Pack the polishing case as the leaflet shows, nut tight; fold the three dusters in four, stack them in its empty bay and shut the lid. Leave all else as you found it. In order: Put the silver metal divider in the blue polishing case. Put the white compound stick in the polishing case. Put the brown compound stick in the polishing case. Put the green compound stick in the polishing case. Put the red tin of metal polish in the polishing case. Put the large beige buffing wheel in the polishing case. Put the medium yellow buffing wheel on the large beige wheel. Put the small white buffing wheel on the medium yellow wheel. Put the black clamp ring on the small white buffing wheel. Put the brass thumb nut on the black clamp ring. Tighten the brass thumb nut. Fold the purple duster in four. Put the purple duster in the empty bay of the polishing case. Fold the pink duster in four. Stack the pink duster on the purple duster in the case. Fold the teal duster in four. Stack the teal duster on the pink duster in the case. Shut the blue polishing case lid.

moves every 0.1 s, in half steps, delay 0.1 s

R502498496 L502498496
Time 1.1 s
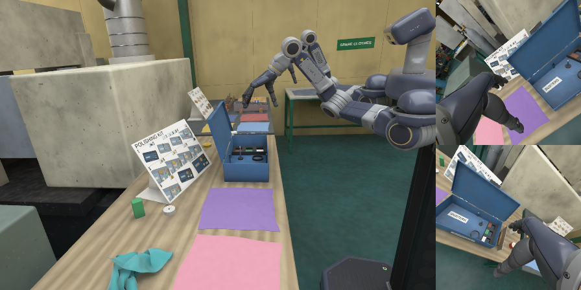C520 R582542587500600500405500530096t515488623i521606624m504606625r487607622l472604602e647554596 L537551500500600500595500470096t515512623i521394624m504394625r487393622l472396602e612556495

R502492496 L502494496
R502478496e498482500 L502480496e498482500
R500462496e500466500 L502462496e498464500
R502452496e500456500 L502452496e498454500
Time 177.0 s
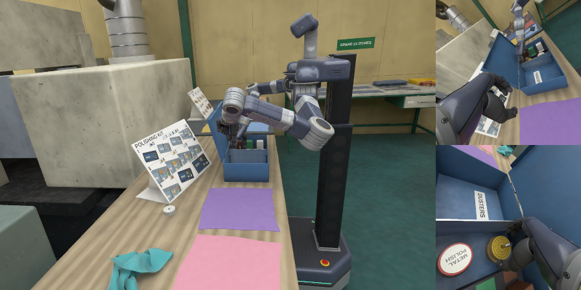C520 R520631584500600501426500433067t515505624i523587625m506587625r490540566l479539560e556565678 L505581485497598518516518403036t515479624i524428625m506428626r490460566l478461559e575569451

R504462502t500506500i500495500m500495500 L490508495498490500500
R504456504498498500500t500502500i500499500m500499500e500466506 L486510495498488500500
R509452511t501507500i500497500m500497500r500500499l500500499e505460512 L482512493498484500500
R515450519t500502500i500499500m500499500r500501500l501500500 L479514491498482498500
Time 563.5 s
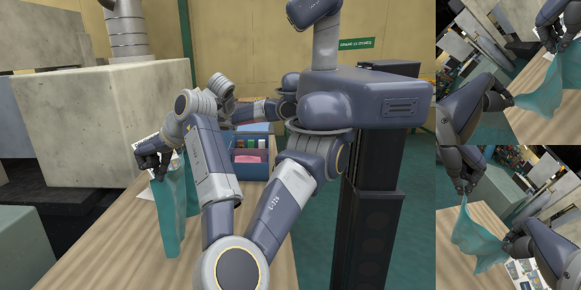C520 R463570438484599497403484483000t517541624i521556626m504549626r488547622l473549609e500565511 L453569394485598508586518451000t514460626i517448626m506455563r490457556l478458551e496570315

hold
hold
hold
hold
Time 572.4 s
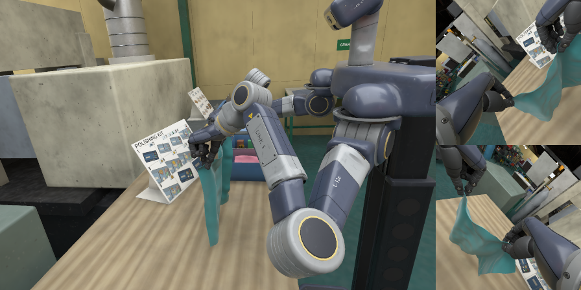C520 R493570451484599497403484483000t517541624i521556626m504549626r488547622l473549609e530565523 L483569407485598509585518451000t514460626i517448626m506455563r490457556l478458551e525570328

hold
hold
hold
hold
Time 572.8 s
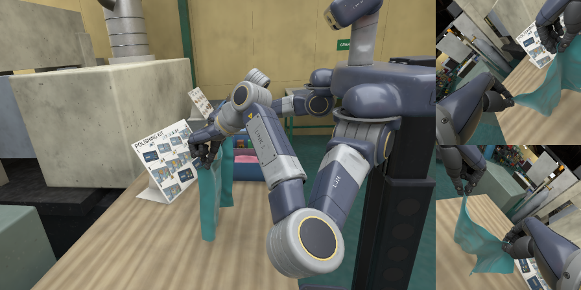C520 R493570451484599497403484483000t517541624i521556626m504549626r488547622l473549609e530565523 L483569407485598509585518451000t514460626i517448626m506455563r490457556l478458551e525570328

hold
hold
hold
hold
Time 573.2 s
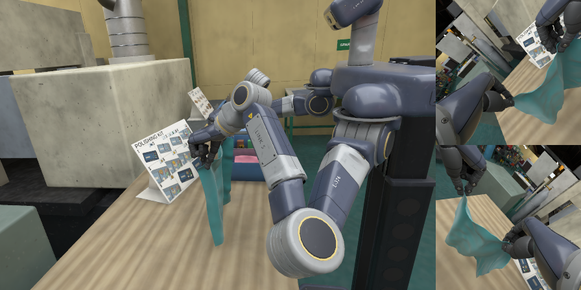C520 R493570451484599497403484483000t517541624i521556626m504549626r488547622l473549609e530565523 L483569407485598509585518451000t514460626i517448626m506455563r490457556l478458551e525570328

hold
hold
hold
hold
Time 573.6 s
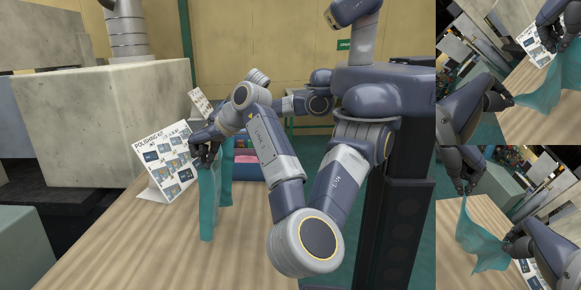C520 R493570451484599497403484483000t517541624i521556626m504549626r488547622l473549609e530565523 L483569407485598509585518451000t514460626i517448626m506455563r490457556l478458551e525570328

hold
hold
hold
hold
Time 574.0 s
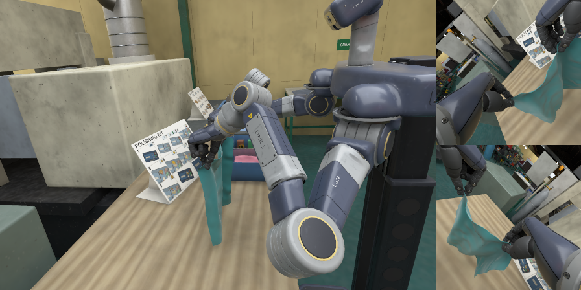C520 R493570451484599497403484483000t517541624i521556626m504549626r488547622l473549609e530565523 L483569407485598509585518451000t514460626i517448626m506455563r490457556l478458551e525570328

hold
hold
hold
hold
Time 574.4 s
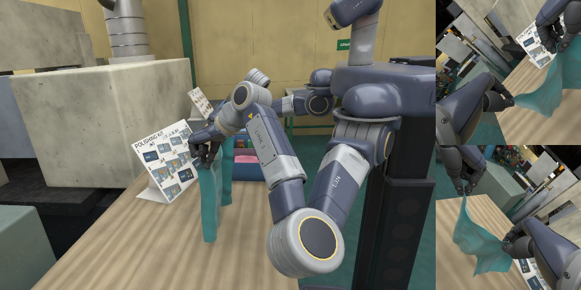C520 R493570451484599497403484483000t517541624i521556626m504549626r488547622l473549609e530565523 L483569407485598509585518451000t514460626i517448626m506455563r490457556l478458551e525570328

hold
hold
hold
hold
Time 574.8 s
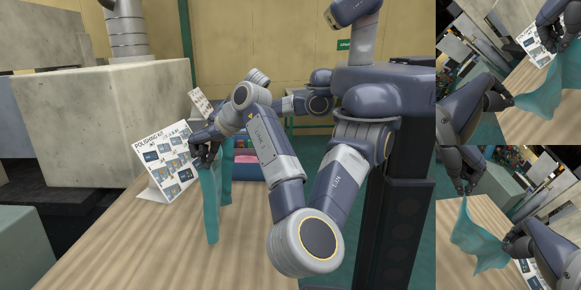C520 R493570451484599497403484483000t517541624i521556626m504549626r488547622l473549609e530565523 L483569407485598509585518451000t514460626i517448626m506455563r490457556l478458551e525570328

hold
hold
hold
hold
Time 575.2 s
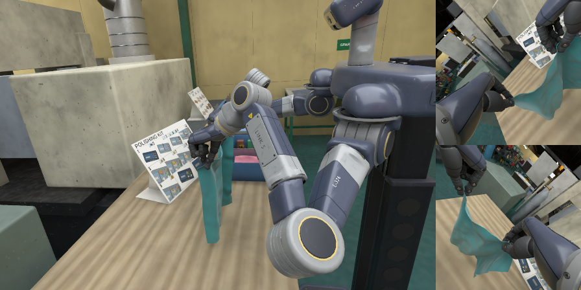C520 R493570451484599497403484483000t517541624i521556626m504549626r488547622l473549609e530565523 L483569407485598509585518451000t514460626i517448626m506455563r490457556l478458551e525570328

hold
hold
hold
hold
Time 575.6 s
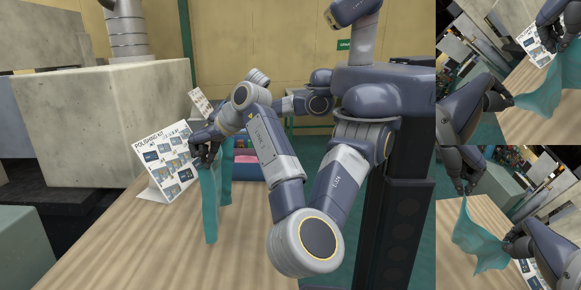C520 R493570451484599497403484483000t517541624i521556626m504549626r488547622l473549609e530565523 L483569407485598509585518451000t514460626i517448626m506455563r490457556l478458551e525570328

hold
hold
hold
hold
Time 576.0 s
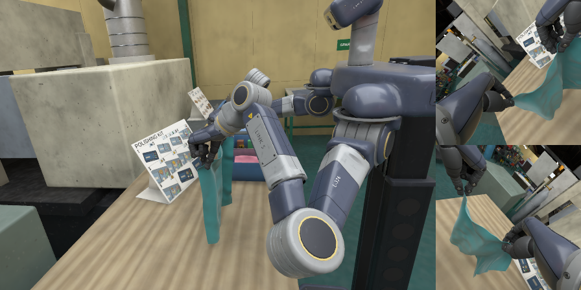C520 R493570451484599497403484483000t517541624i521556626m504549626r488547622l473549609e530565523 L483569407485598509585518451000t514460626i517448626m506455563r490457556l478458551e525570328

hold
hold
hold
hold
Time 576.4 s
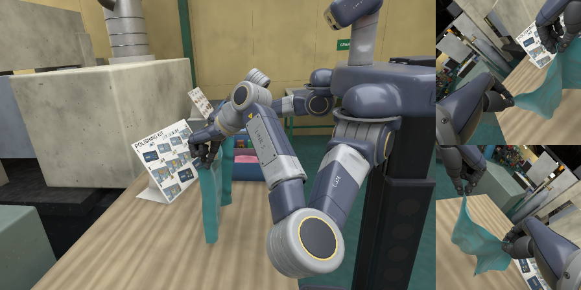C520 R493570451484599497403484483000t517541624i521556626m504549626r488547622l473549609e530565523 L483569407485598509585518451000t514460626i517448626m506455563r490457556l478458551e525570328

hold
hold
hold
hold
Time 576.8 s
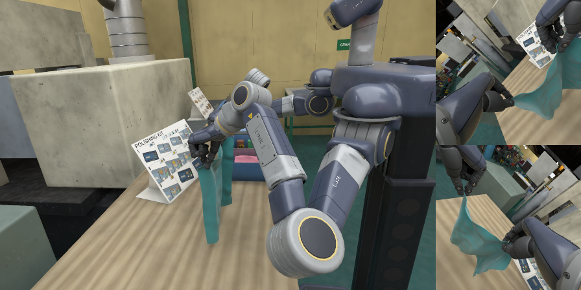C520 R493570451484599497403484483000t517541624i521556626m504549626r488547622l473549609e530565523 L483569407485598509585518451000t514460626i517448626m506455563r490457556l478458551e525570328

hold
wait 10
R523498487e494482496 L523498483
R542496475500500498500e488460495 L544498467498498498500
R548494469500502498500e485452489 L551498461
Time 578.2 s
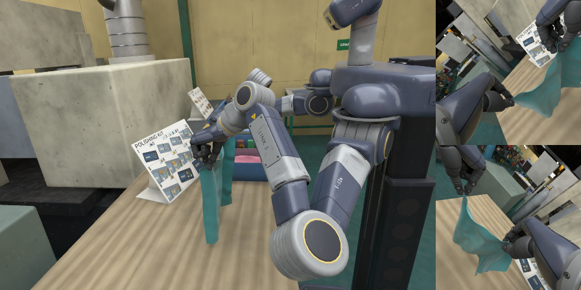C520 R496570449484599497403484483000t517541624i521556626m504549626r488547622l473549609e529564523 L486569405485598508585517451000t514460626i517448626m506455563r490457556l478458551e526570327

R542496471500502498500e487452489 L546498465498498496500
R536498474e491450489 L538500466
R529498478500500496500e491450489 L532498472498500496500
R525498480500500496500e493458486 L530500476498498496500
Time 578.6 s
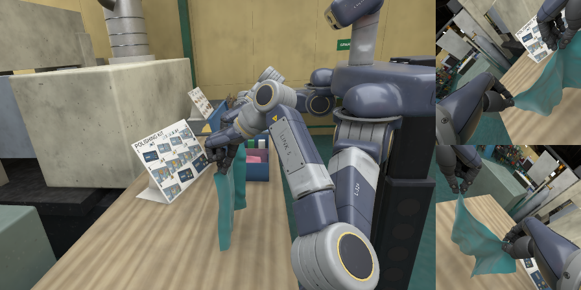C520 R504569443486599498402485484000t517541624i521556626m504549626r488547622l473549609e526553521 L495569396487599507587515452000t514460626i517448626m506455563r490457556l478458551e534572322

R521498483500502496500e493468484 L525498478e529494480
R519498485e495474486 L519498479498498498500e534484476
R515498487500502498500e497476490 L515498485498498496500e523482481
R510498493e500478496 L511498491498500496500e510488493
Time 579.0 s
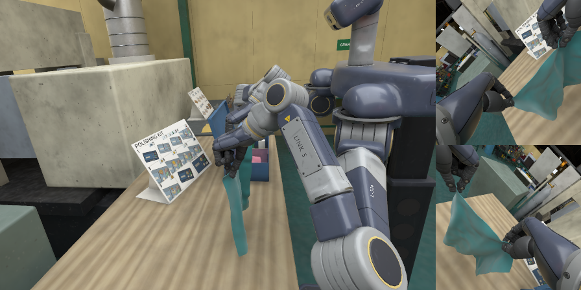C520 R508569439488599498402488485000t517541624i521556626m504549626r488547622l473549609e525545518 L500569391489599506587513453000t514460626i517448626m506455563r490457556l478458551e540571317

R506500498500500498500e502480500 L506500496498500496500e504494494
R500504502500500496500e506484506 L500502500e498498502
R494506504e505490510 L494506504e496502504
R486510503500500498500e505498508 L486512505498500498500
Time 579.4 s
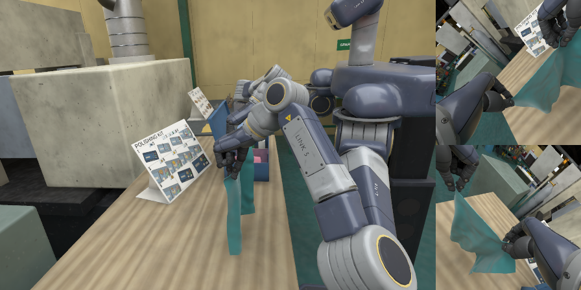C520 R508569438490599499402490486000t517541624i521556626m504549626r488547622l473549609e525540517 L500569390491599505588510453000t514460626i517448626m506455563r490457556l478458551e542570316

R480518505 L480518505
R474522506 L476522506
R469526508500500498500 L472524506
R469528508 L467526508498500500500
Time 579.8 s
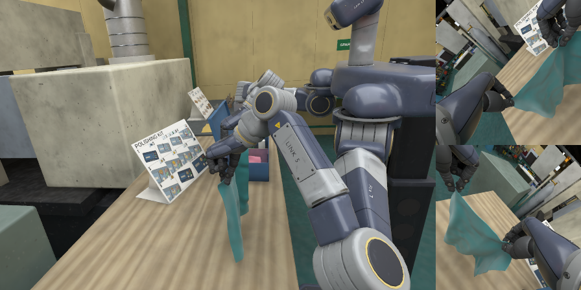C520 R503574439491600499401491486000t517541624i521556626m504549626r488547622l473549609e526542520 L495574391492600504588509453000t514460626i517448626m506455563r490457556l478458551e541572317

R467528508 L467528508498500498500
R467526508500500500500 L469528508
R471526508500500498500 L472526506
R474524506 L474524506498498500500
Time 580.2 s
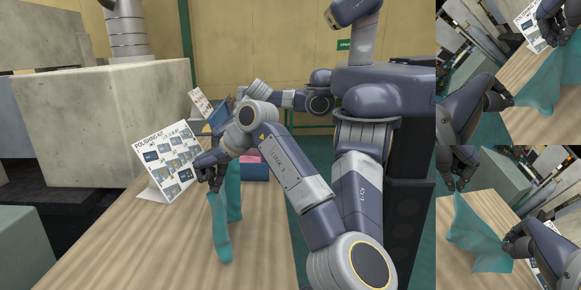C520 R495580440493600499401493486000t517541624i521556626m504549626r488547622l473549609e527546522 L487580393494600504588507453000t514460626i517448626m506455563r490457556l478458551e539576320

R474524506 L474522506498498498500
R474524506500500500500 L474522506
R476522506500500498500 L476524506e493520516
R476522506 L476522506500500500500
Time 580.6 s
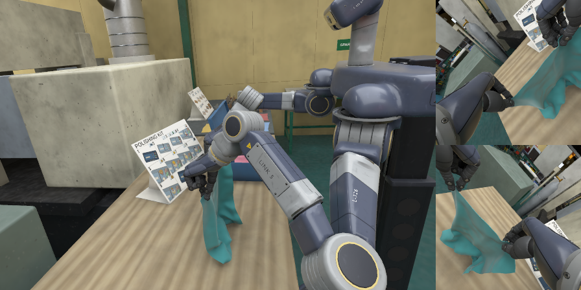C520 R489586441494600499401494486000t517541624i521556626m504549626r488547622l473549609e527551523 L481586394495600503588506454000t514460626i517448626m506455563r490457556l478458551e538578322

R474524506500500498500 L474522506
R474524506 L474524506498500498500
R474524506 L474524506
R474524506500500500500 L474524506
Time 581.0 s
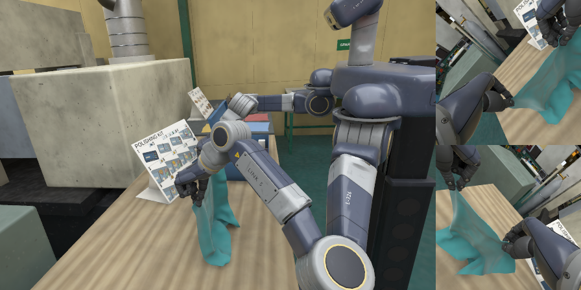C520 R483591443496600499401496485000t517541624i521556626m504549626r488547622l473549609e528554523 L475591395497600502588504454000t514460626i517448626m506455563r490457556l478458551e536581325

R474524506500500498500 L474524504498500500500
R474524506 L474524506
R474524506 L474524506
R474526506500500498500 L474524506500500498500
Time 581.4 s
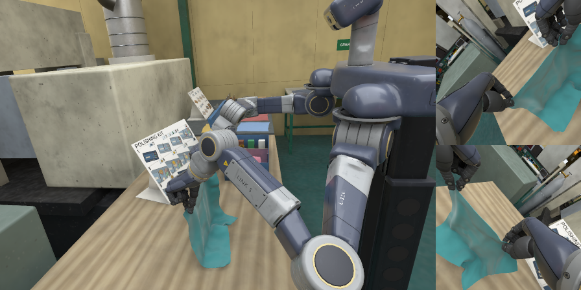C520 R476597444497600500401497485000t517541624i521556626m504549626r488547622l473549609e528557523 L468597396497600501588503453000t514460626i517448626m506455563r490457556l478458551e534583327

R474524506 L474524506
R474524506 L474524506
R474526506 L474526506498500500500
R472526506500500498500 L472526506
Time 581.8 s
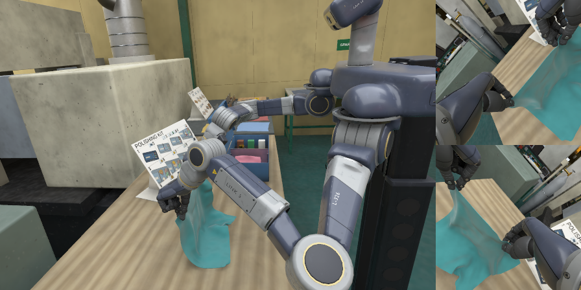C520 R470603445498600500401498485000t517541624i521556626m504549626r488547622l473549609e528560522 L462603397499600501588502453000t514460626i517448626m506455563r490457556l478458551e532585330

R472526506 L472526506500500498500e487498511
R472526506 L472526506500500498500e485496511
R474524506500500500500 L474524506
R486514505 L486514503
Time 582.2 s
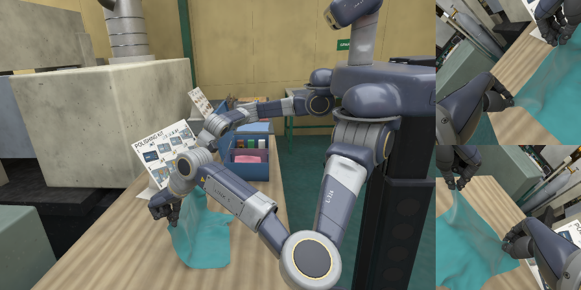C520 R463609446500600500401500485000t517541624i521556626m504549626r488547622l473549609e527563520 L455609398500600500588500453000t514460626i517448626m506455563r490457556l478458551e529585332

hold
hold
hold
hold
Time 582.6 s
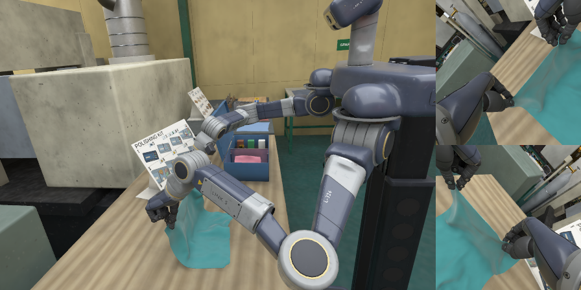C520 R462610446500600500401500485000t517541624i521556626m504549626r488547622l473549609e527564520 L454610398500600500588500453000t514460626i517448626m506455563r490457556l478458551e529585333

hold
hold
hold
hold
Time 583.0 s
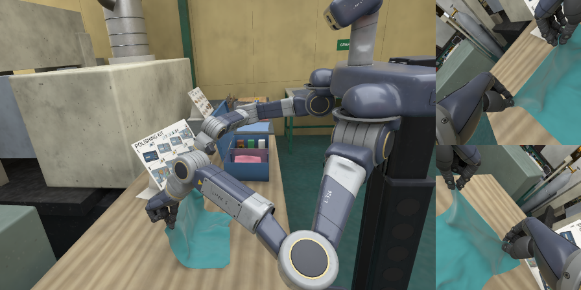C520 R462610446500600500401500485000t517541624i521556626m504549626r488547622l473549609e527564520 L454610398500600500588500453000t514460626i517448626m506455563r490457556l478458551e529585333

hold
hold
hold
hold
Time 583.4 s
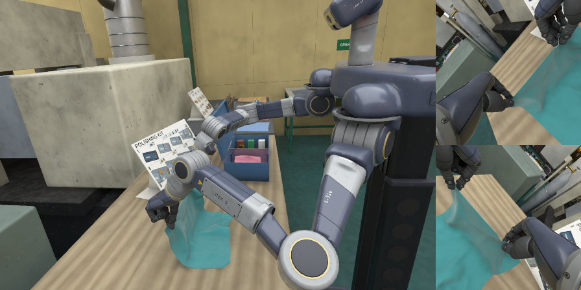C520 R462610446500600500401500485000t517541624i521556626m504549626r488547622l473549609e527564520 L454610398500600500588500453000t514460626i517448626m506455563r490457556l478458551e529585333

hold
hold
hold
hold
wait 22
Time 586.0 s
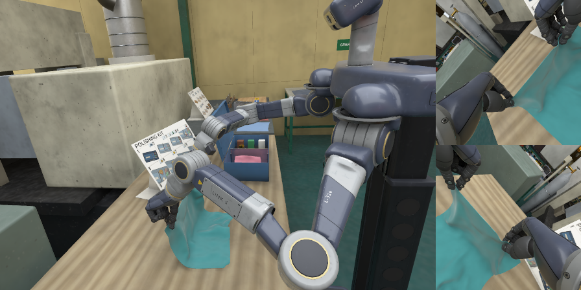C520 R462610446500600500401500485000t517541624i521556626m504549626r488547622l473549609e527564520 L454610398500600500588500453000t514460626i517448626m506455563r490457556l478458551e529585333

hold
hold
hold
hold
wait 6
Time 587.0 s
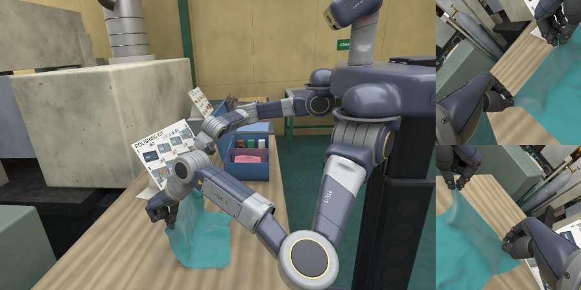C520 R462610446500600500401500485000t517541624i521556626m504549626r488547622l473549609e527564520 L454610398500600500588500453000t514460626i517448626m506455563r490457556l478458551e529585333

hold
hold
hold
hold
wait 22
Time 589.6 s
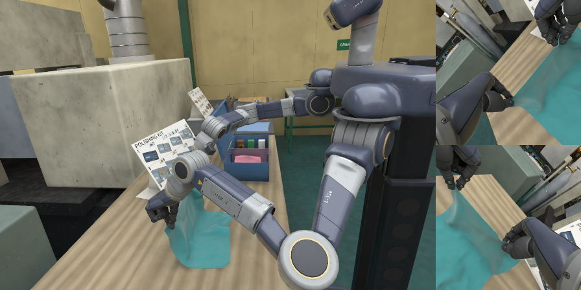C520 R462610446500600500401500485000t517541624i521556626m504549626r488547622l473549609e527564520 L454610398500600500588500453000t514460626i517448626m506455563r490457556l478458551e529585333

hold
hold
hold
hold
